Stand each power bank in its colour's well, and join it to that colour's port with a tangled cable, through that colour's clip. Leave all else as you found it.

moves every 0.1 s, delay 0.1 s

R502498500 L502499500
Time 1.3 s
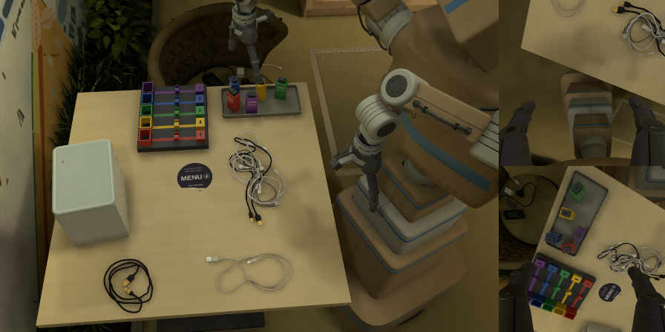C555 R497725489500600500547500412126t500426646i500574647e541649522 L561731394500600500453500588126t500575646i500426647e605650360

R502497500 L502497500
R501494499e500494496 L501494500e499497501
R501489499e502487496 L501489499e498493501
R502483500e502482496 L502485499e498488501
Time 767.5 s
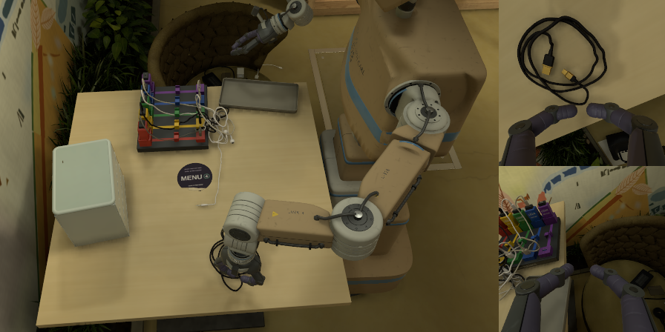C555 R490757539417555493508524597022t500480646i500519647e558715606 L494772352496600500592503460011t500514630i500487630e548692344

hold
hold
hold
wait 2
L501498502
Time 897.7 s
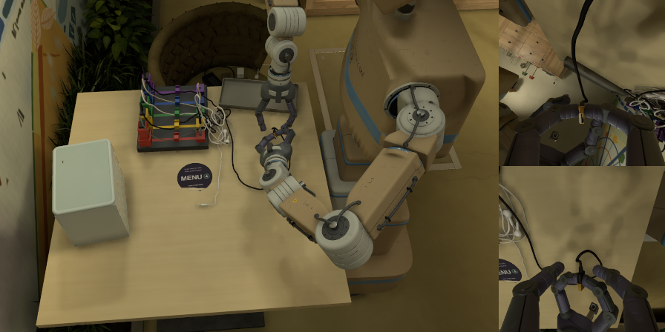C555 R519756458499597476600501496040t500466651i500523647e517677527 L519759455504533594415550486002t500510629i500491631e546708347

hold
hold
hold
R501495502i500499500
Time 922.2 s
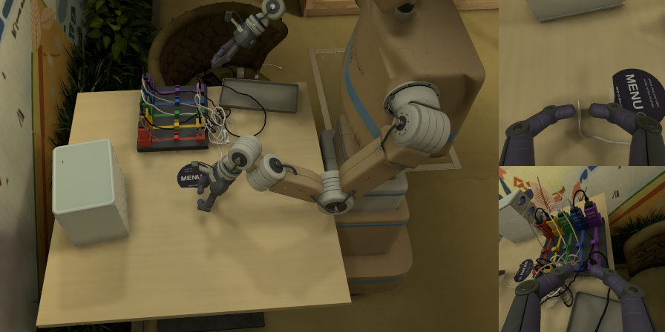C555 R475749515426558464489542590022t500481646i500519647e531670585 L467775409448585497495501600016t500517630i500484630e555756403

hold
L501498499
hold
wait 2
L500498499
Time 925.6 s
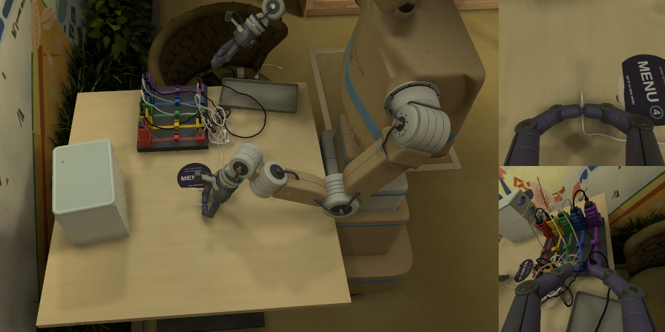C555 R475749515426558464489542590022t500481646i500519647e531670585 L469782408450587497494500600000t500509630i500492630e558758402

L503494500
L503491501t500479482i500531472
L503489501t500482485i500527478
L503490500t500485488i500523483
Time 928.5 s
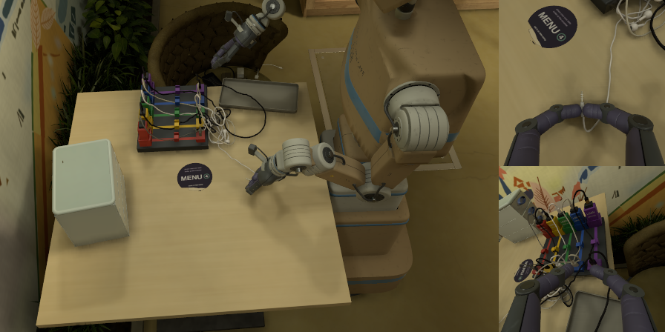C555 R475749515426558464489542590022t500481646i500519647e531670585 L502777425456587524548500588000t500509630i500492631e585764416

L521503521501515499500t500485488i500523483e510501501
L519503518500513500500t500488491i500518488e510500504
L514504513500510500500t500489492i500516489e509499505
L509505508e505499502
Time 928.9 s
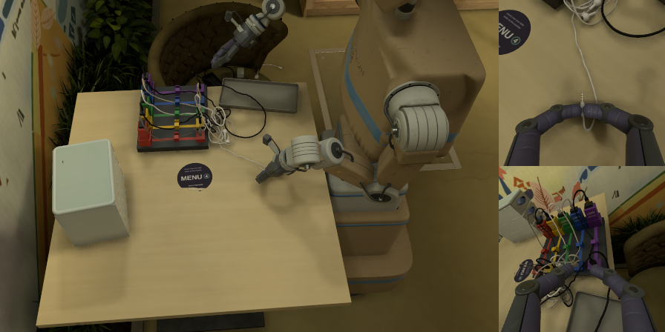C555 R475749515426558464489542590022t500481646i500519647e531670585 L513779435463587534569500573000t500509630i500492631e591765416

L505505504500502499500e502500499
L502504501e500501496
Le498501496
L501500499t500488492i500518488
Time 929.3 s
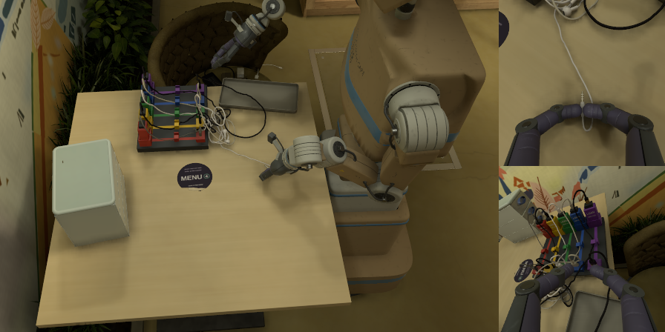C555 R475749515426558464489542590022t500481646i500519647e531670585 L515781438466587536572500569000t500509630i500492631e593765415

hold
hold
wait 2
L501500499
hold
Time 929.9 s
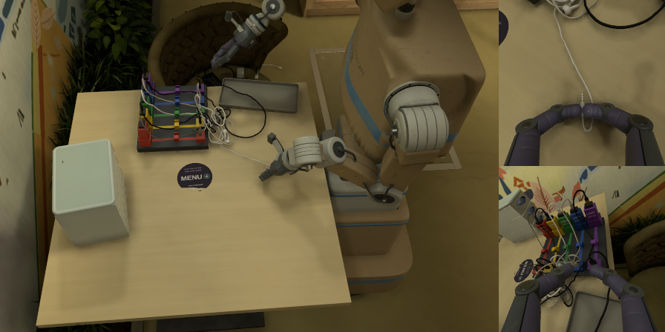C555 R475749515426558464489542590022t500481646i500519647e531670585 L515782438466587536572500569000t500509631i500492631e593765415

Lt500486491i500520486
Lt500484488i500523482
Lt500482486i500526479
Li500527478
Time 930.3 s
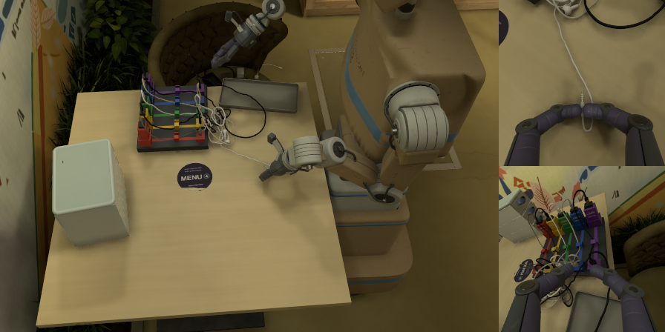C555 R475749515426558464489542590022t500481646i500519647e531670585 L515782438466587536572500569000t500509631i500492631e593765415

L501499499t500488490i500519485
Lt500501496i500502495
L501498499t500511500i500488499
Lt500513502i500485501
Lt500511502
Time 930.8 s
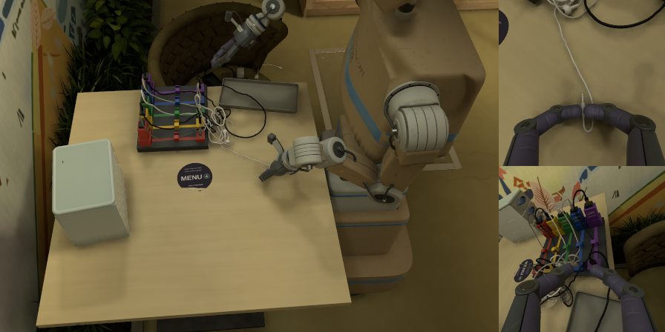C555 R475749515426558464489542590022t500481646i500519647e531670585 L515782438466587536572500569004t500512628i500492628e593765415

Lt500504500i500494501
L501498500
L501496500
L500492500
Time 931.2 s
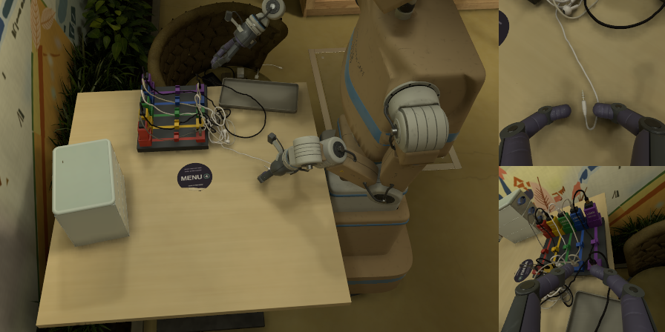C555 R475749515426558464489542590022t500481646i500519647e531670585 L516781438466587536572500569026t500522630i500479631e593765415

L500489499
L501489499
L501490499
hold
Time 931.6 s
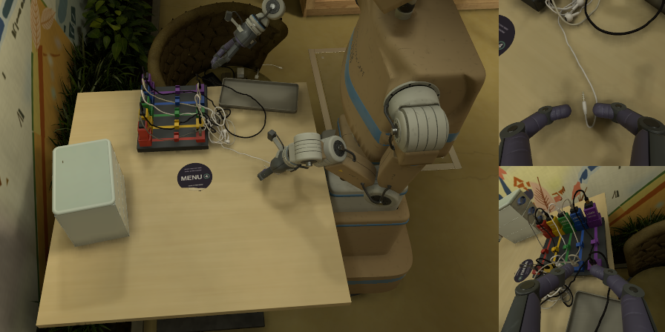C555 R475749515426558464489542590022t500481646i500519647e531670585 L515778438466587536572500569026t500522630i500479630e590765413

L501498500
hold
hold
R501498499 L501498499
R501494499e502507508 L501494499e499495501
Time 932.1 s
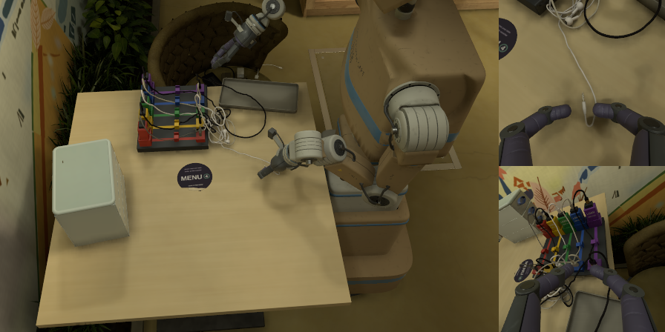C555 R475749515426558464489542590022t500481646i500519647e531670585 L515777438466587536572500569026t500522630i500479630e589765413

R501486499e504510515 L501487499e500488502
R501478500e505507515 L501480500501500501500e499481503
R502473500e506502513 L501474500e497479502
R501474499e505498509 L501474500500500500500e495479501
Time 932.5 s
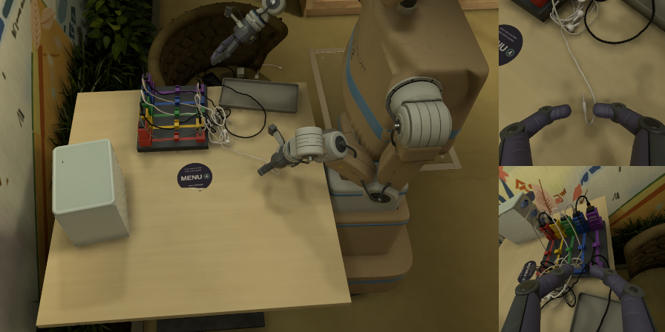C555 R475743515426558464489542590022t500481646i500519647e533673589 L515771438465586536572500569026t500522630i500479630e589760413

R501477499e503496506 L501478499e497479502
R501478499e503496505 L500479499e499479502
R501478499e503495504 L501478499e499478502
R501478499e503496504 L501478500e499479502
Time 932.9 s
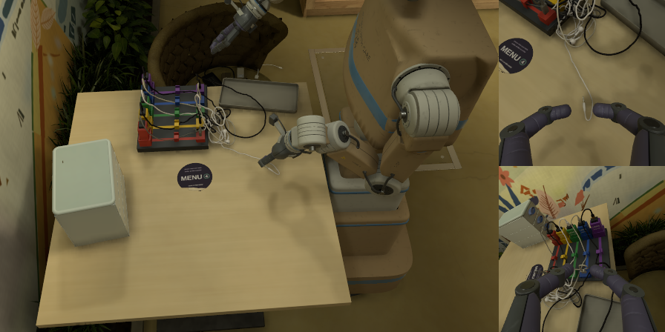C555 R476733515427558464489542590022t500481646i500519647e535671593 L515761438466587536572500569026t500522630i500479630e588751414

R501479499e503497504 L501480500e500479503
R501483499e503500503 L501483499e502479503
R501487499e504505503 L501487499e504481504
Re504510502 Le503489503
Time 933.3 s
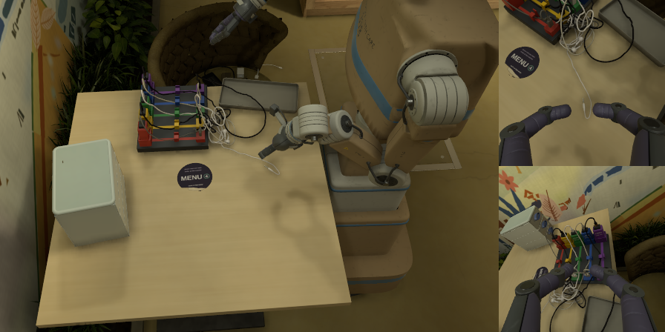C555 R476725515427558464489542590022t500481646i500519647e536670594 L515753438465586536572500569026t500522630i500479630e589742415

hold
L501499499
hold
hold
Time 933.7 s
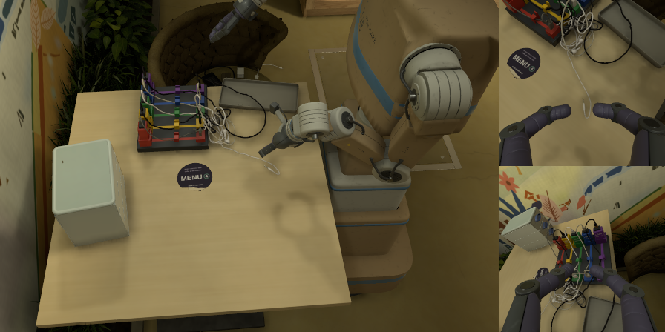C555 R475724515427558464489542590022t500481646i500519647e537672595 L515752438466587536572500569026t500522630i500479630e590739416

hold
hold
hold
hold
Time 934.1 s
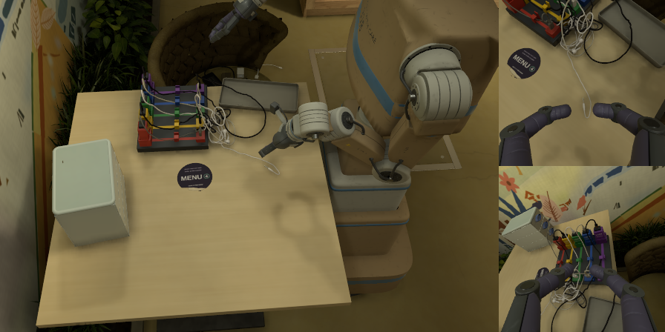C555 R476724515426558464489542590022t500481646i500519647e537672595 L515752438465587536572500569026t500522630i500479630e590739415

hold
hold
hold
hold
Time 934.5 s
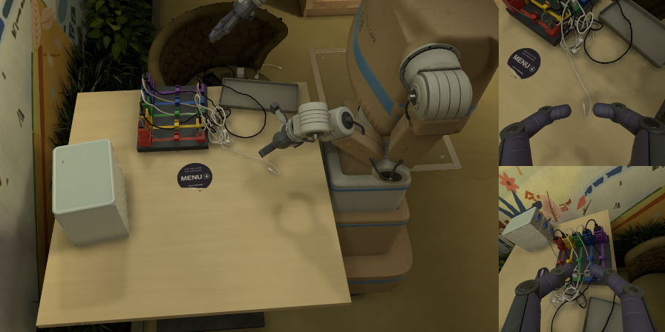C555 R475724515426558464489542590022t500481646i500519647e537672595 L515752438465587536572500569026t500522630i500479630e590739415

done
